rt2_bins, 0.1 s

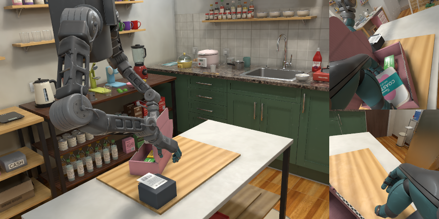R 306 -108 149, -13 43 -90, 99 2 -14, 41, tips 15 19 125, 21 75 125, 4 75 125, -12 76 122. L 217 163 125, -4 -1 -100, -9 100 0, 86, tips 15 2 125, 21 -99 126, 4 -98 125, -13 -97 122. Base. Camera 358 -1312 768, -4 95 -32, 100 2 -7

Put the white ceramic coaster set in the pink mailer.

0 128 128 128 128 128 128 145 128 128 128 128 128 128 128 128 128 128 128 128 128 109 127 129 125 120 67 128 128 128 128 128 128 128 128 128 128 128 128 128 128 128
